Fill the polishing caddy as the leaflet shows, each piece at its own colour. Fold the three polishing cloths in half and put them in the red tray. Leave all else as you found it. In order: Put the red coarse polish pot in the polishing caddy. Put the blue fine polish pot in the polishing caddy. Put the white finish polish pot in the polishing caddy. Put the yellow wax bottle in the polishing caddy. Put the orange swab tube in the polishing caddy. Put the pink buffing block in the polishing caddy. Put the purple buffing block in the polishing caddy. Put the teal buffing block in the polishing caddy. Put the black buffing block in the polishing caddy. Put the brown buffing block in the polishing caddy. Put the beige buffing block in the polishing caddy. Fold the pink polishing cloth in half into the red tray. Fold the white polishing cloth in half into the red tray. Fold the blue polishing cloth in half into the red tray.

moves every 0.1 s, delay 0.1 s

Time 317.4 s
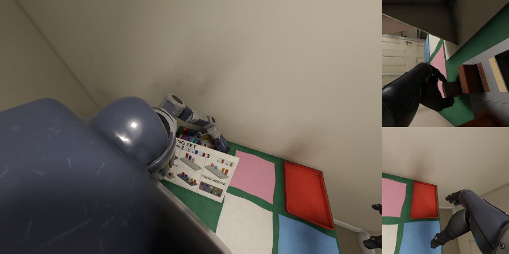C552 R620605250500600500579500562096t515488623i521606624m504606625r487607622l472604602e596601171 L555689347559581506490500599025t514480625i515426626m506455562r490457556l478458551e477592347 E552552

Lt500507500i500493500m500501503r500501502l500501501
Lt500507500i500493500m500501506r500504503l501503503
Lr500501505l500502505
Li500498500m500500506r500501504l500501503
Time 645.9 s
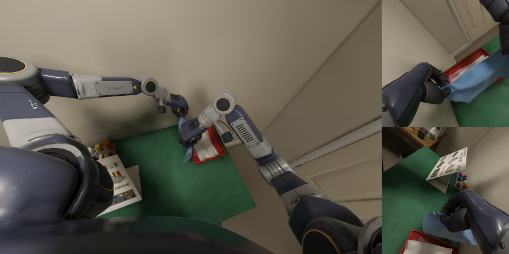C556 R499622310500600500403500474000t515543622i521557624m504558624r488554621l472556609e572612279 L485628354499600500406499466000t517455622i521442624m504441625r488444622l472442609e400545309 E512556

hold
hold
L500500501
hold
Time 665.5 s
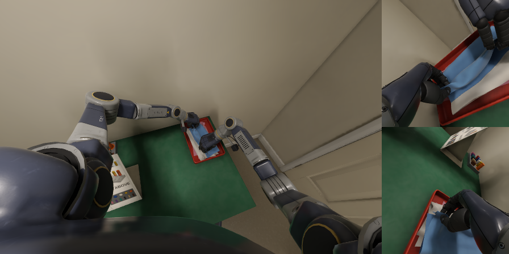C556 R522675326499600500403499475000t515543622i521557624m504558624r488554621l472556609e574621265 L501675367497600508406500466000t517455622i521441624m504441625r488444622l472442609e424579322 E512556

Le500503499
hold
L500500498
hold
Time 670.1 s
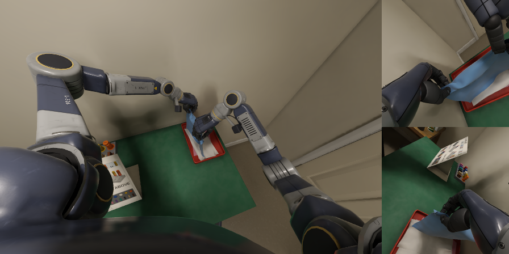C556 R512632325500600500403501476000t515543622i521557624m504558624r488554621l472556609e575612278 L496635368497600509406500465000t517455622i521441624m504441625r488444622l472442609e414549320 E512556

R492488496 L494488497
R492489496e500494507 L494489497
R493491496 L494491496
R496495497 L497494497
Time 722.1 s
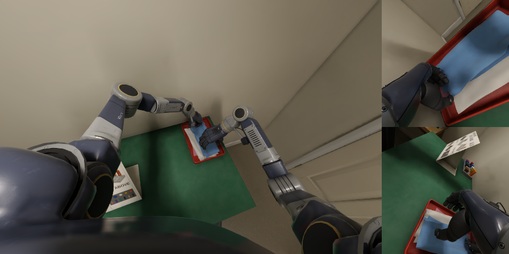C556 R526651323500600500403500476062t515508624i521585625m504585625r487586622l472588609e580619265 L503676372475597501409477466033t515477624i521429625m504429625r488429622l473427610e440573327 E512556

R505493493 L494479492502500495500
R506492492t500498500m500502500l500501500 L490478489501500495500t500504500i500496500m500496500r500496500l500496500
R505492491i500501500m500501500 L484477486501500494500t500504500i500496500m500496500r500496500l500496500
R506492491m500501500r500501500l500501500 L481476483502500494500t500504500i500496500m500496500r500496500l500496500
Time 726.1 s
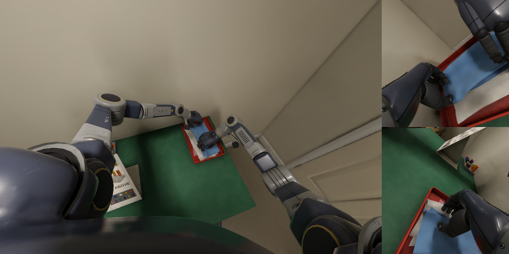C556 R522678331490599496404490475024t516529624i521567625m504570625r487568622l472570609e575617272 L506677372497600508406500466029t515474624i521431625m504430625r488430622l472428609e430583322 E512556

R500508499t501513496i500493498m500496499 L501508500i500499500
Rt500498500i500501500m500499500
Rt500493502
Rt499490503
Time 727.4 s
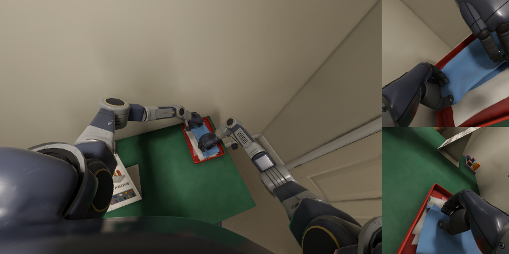C556 R522681331490599497404490475016t515532624i521564625m504562625r487563622l472565609e574617272 L507680372497600508406500466030t515475624i521430625m504431625r488430622l473428609e431585322 E512556

hold
Ri499500500m500499500r500496500l500496500
Rt500506498i500498499m500499499r500496500l500496500
Rt501510497i500496499m500498499
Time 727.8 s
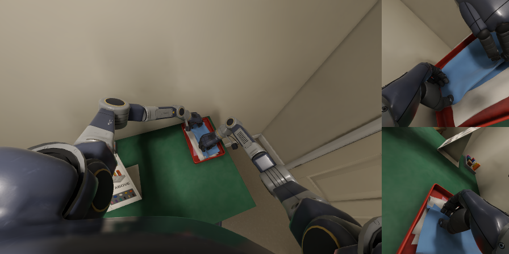C556 R522681331490599497404490475011t515534624i521561625m504559625r487558622l472560609e574617272 L507680372497600508406500466030t515475624i521430625m504431625r488430622l473428609e431585322 E512556

Rt501510497m500497499
hold
R500499499i500498499r500499500l500499500
Rt500504499
Ri500497499m500499500r500499500
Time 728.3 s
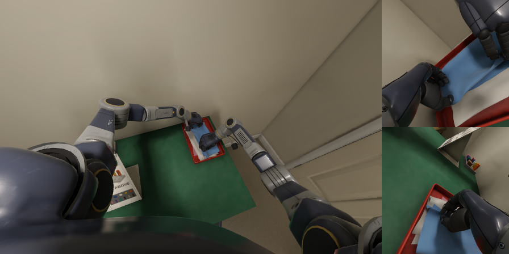C556 R522681331490599497404490475000t516542622i521557624m504557624r487555622l472557609e574617272 L507680372497600508406500466030t515475624i521430625m504431625r488430622l473428609e431585322 E512556

hold
Rr500499500l500499500
Rm500498500
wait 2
R500499499i500496499r500499500 L502500499
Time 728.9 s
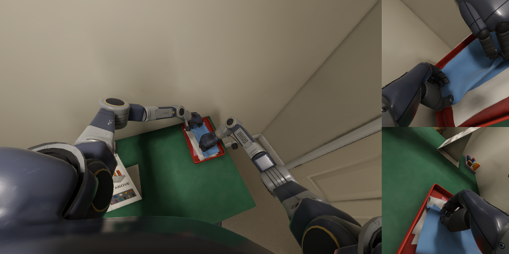C556 R522681331490599497404490475000t516543622i521558624m504555625r487554622l472556609e574617272 L507680372497600508406500466030t515475624i521430625m504431625r488430622l473428609e431585322 E512556

R500498500l500499500 L503500500
R500497500t500504498 L504499501
R499497500 L505499501
R499497501 L505500501
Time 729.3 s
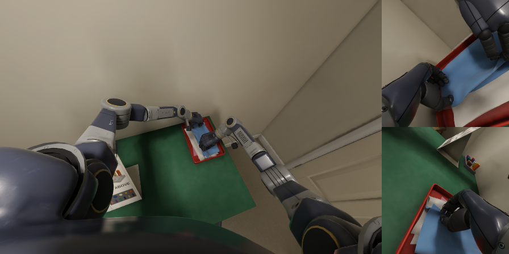C556 R522680331490599497404490475000t516543622i521557624m504555625r487553622l472555609e574617272 L508680373497600508406500466030t515475624i521430625m504431625r488430622l473428609e433586322 E512556

R498498501t500505499 L506500501
R498498501 L507499501
R498498501 L507499502501499500500
R498498502i499495499m500499500r500499500 L507500502
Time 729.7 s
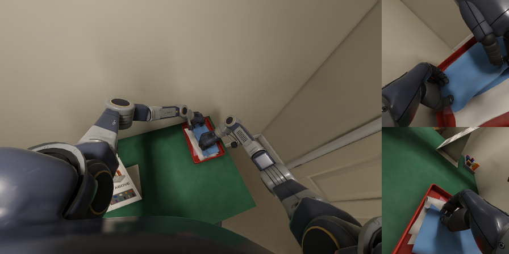C556 R521680332490599497404490475000t516543622i521558625m504555625r487553622l472555609e574616273 L511680374497600508406500465030t515475624i521430625m504431625r488430622l473428609e436586323 E512556

R498499502 L507500502
R498499503t500505498m500498499l500499500 L507499502
R498499503r500499500 L507499502
R498499502 L506499502
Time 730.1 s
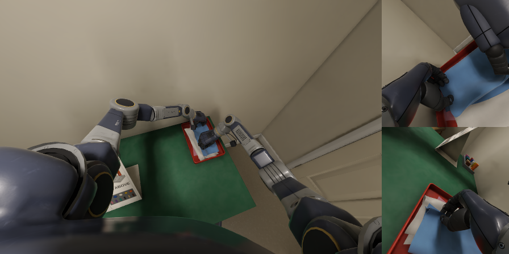C556 R520679334490599497404490475000t516543623i521557625m504554624r487552622l472554609e573616275 L514680375497600509406500465030t515475624i521430625m504431625r488430622l473428609e439587323 E512556

R498500501 L507499501
R499500501i500495498 L506499501
R499499501 L505499501
L504499500
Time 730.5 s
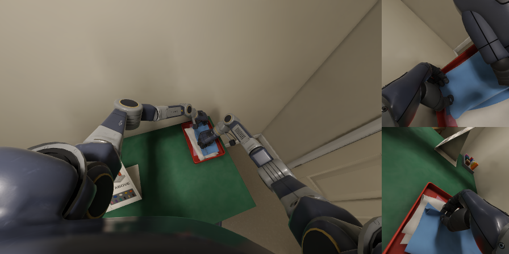C556 R520680335490599497404490475000t516543622i521557625m504554624r487551622l472554609e572615276 L516680376497600508406500465030t515475624i521430625m504431625r488430622l473428609e442588323 E512556

R499499500 L503499500
R499499500
L501498499
hold
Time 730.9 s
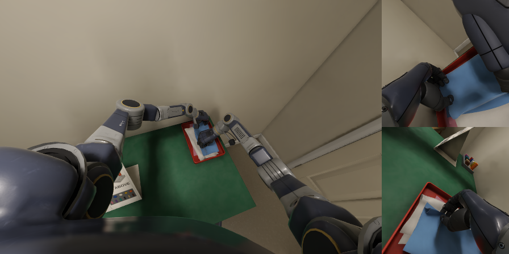C556 R519679336490599497404490475000t516543622i521557625m504554624r487551622l472554609e572615277 L518680377497600509406500465030t515475624i521430625m504431625r488430622l473428609e444588323 E512556

hold
hold
R500499498500500501500t501515494i499490497m501496499 L499496499500501500500
R499499498t503526487i499484493m501493497 L499492498
R498499498t502519491i499487495m501495498 L498490498
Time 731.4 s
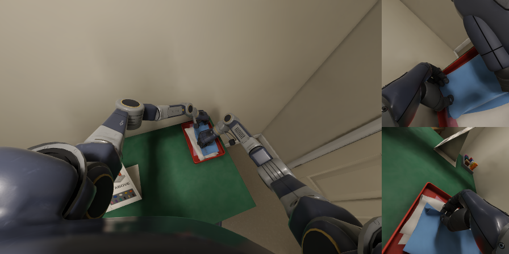C556 R519679335490599497404489475000t516544622i520557625m504554624r487551622l472554609e572615277 L518679377497600509406500466030t515475624i521430625m504431625r488430622l473428609e443587323 E512556

Rt502515493i500489496m500496498 L498490497
R498499498t501510496i500492497m500498499r500502500l500501500 L497488497
R498499498500501501500t500499500i500498499m500503500r500506500l500505500 L496488497t500501500m500499500r500499500
R498499498t499491502i500502500m500505501r500508500l500506500 L495489496
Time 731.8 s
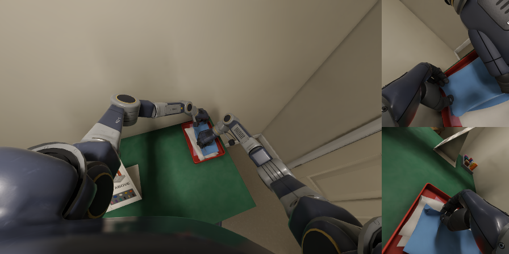C556 R518679335489599497404489475000t516544622i521557625m504554625r487552622l472554609e572615277 L517675376497600509406500466030t515475624i521430625m504431625r488430622l473428609e441584324 E512556

R498499498500500501500t499489502i500503500m500506501r500507500l500507500 L493489495t500502500i500499500l500499500
R497499497t499488502i501505501m500506501r500506500l500507500 L490489494
R497499497500500501500t500493500m500504500 L488490493i500498500m500499500r500499500l500498500
R498499498t500495500i500504500m500505500r500505500l500505500 L487491493t500501500i500499500e485496498
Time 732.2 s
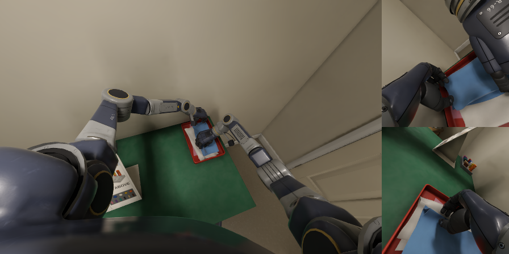C556 R517679334488599496404487476015t515531624i521562626m504561625r487562621l472564609e571615276 L512670374497600509406500466033t515477624i521429625m504430625r488429622l472427609e434578325 E512556

R498499498500500501500m500503500 L486491493t500501500i500499500m500498500r500498500l500498500
R498500497499500501500t500496500i500505500m500505500r500505500l500505500 L486492493i500499500
R498500497499500501500i500504500 L487492493t500502500i500498500m500498500r500498500
R498499498500500501500t500495500i500505500m500505500r500505500l500505500 L488493493l500499500
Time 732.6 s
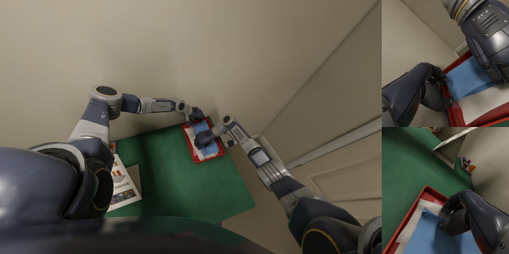C556 R516679334486599495404486476023t515528624i521566625m504566625r487566621l472568609e571616276 L507667372497600509406500466035t515478624i521428625m504428625r488427622l472425609e429575325 E512556

R498498498500500502500 L488494493l500499500
R498498498t500495500i500504500m500504500r500504500l500504500 L489495494l500499500
R498499498i500503500m500503500r500503500l500503500 L489496494t500501500i500499500m500499500r500499500l500499500
R498499498500500501500t500496500i500503500m500503500r500503500l500503500 L491496495l500499500
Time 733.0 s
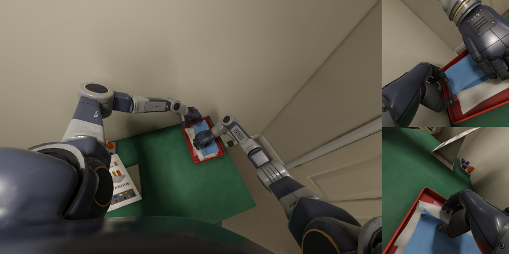C556 R515679334484599495404484476032t515523624i521570625m504570625r487571622l472573609e571616276 L502665370497600509406500466038t515479624i521427625m504427625r488426622l472424609e423572323 E512556

Rt500496500i500503500m500504500r500503500l500504500 L491496496t500501500m500499500l500499500
R499499498i500503500m500503500l500503500 L492497495
R499499498500500501500r500502500 L493497496
L497498497
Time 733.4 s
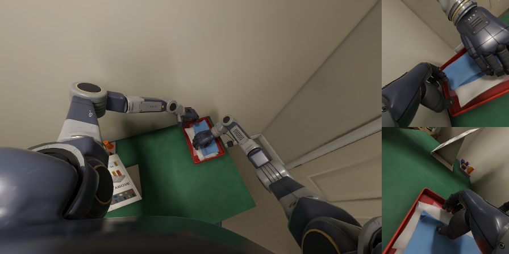C556 R514679333483598495404482476040t515519624i521574625m504575625r487575622l472577609e571616275 L498664368497600509406500466040t515480624i521426625m504426625r488425622l472423609e419570322 E512556

R500499499
hold
hold
R501491499500500498500t500499500i500501500m500501500r500501500l500501500 L498495495t500503500i500498500m500498500r500497500l500497500
R501483499500500497500t500497500i500503500m500503500r500503500l500503500 L494491492499500500500t500505500i500496500m500496500r500495500l500495500
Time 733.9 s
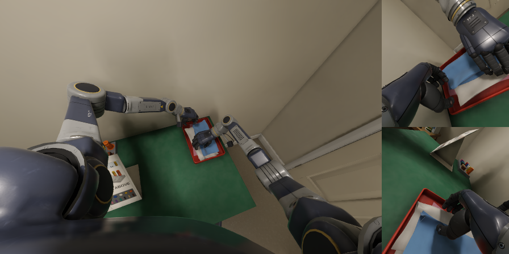C556 R514679333483598495405482476041t515519624i521575625m504575625r487575622l472577609e571616275 L497664368497600508406500466040t515480624i521426625m504426625r488425622l472423609e419570322 E512556

R501480498501500497500l500503500e508497501 L492488490i500495500m500495500
R502480496501500496500t501496500i500504500m500504500r500504500l500504500 L492488489499500500500t500504500l500497500
R505478494501500496500t501495500i500505500m500505500r500505500l500505500 L491487489499500500500t500505500i500496500m500496500r500496500l500496500
R507476491501500495500t500496500i500503500m500503500r500503500l500503500 L491486487498500499500i500497500m500497500
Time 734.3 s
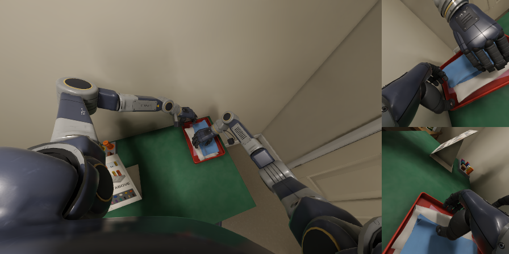C556 R515670333489599496404488476048t515515624i521578625m504579626r487579622l472581609e575616274 L494659364497600507406500466050t515485624i521421625m504421625r487421622l472418609e413564320 E512556

R510475486502500494500t500493500i500507500m500507500r500507500l500507500 L489484486497500499500t500506500i500494500m500494500r500494500l501495500
R513474483502500495500t500497500i500503500m500503500r500503500l500503500 L488482485496500499500t500503500i500497500m500497500r500497500l500497500
R515473480501500495500t500491500i500509500m500509500r500509500l501505499 L487482484496500499500t500507500i500493500m500493500r500493500l501496500
R515473479501500495500t500497500i500503500m500503500r500503500l500502500 L486482483497500499500t500503500i500497500m500497500r500497499l500498500
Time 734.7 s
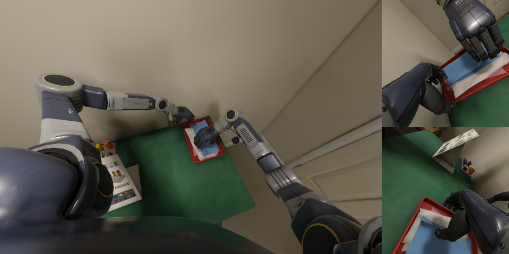C556 R520659327496600499403496476060t515510624i521584625m504585626r487585622l472587609e580617268 L489652358499600503406500466061t514491624i521416625m504416625r487415622l472413609e406559316 E512556

R515474479t500491500i500508500m500508500r500508500l500508498 L487482483498500499500t501508500i500492500m500492500r500492499l500495498
R515475479t500497500i500503500m500503500r500503500l500502500e511501489 L487482482t501503500i500497500m500497500r500497500l500497499
R516477479t500492500i500508500m500508500r500508500l500506497 L488483482499500500500t500508500i500492500m500492500r500492500l500493497
R516478479t500496500i500503500m500503500r500503500l500503499 L489485482t500503500i500497500m500497500r500497500l500495498
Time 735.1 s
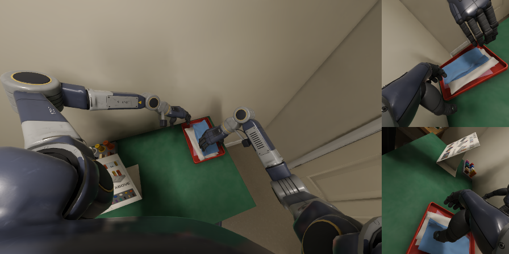C556 R526648319500600500403500476074t515502624i521592626m504591626r487592622l472593608e583619264 L483645352500600500406500466074t515497624i521409625m504409625r487408621l473410609e400554311 E512556

R514481480t500493500i500506500m500506500r500506500l500507497 L491486483t500507500i500493500m500493500r500493500l499493497
R512483481t500496500l500503499 L491487484t500503500i500497500m500497500r500497500
R511485483t500495500i500505500m500505500r500505500l500504498e509498492 L492489485t500506500i500495500m500494500r500495500l499494497e490494488
R511487484t500496500i500504500m500505500r500504500e515494493 L493490487r500497500e491496489
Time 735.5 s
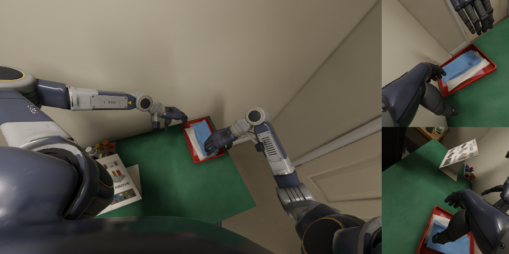C556 R533639310500600500403500476088t515495624i521599626m504598626r487598622l472599605e586620257 L478638344500600500406500465087t515504624i521402625m504402625r487402622l472403606e394547304 E512556

R511489485r500504500l500503499e516493493 L494491488t500504500i500496500m500496500r500496500l500495498e493494491
R509491486e515493494 L495492489e495494492
R505494491e510495497 L497495493e497497496
Le499500499
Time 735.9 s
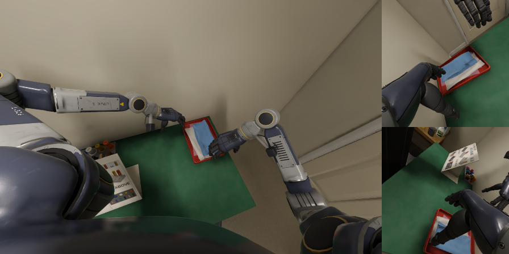C556 R536635305500600500403500476096t515491624i521602625m504602626r487603622l472601604e591618254 L476635340500600500406500466096t515509624i521397625m504398626r487398622l472400604e392544301 E512556

hold
hold
hold
hold
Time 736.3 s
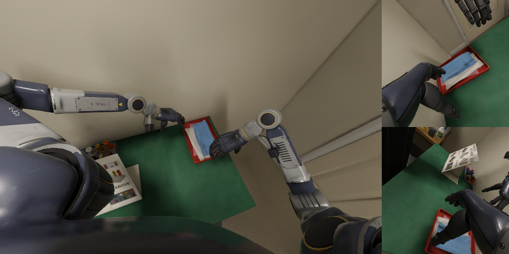C556 R537635304500600500403500476096t515491624i521602625m504602626r487603622l472602604e592617254 L475635339500600500406500466096t515509624i521398625m504398626r487398622l472398604e391544300 E512556

hold
hold
hold
hold
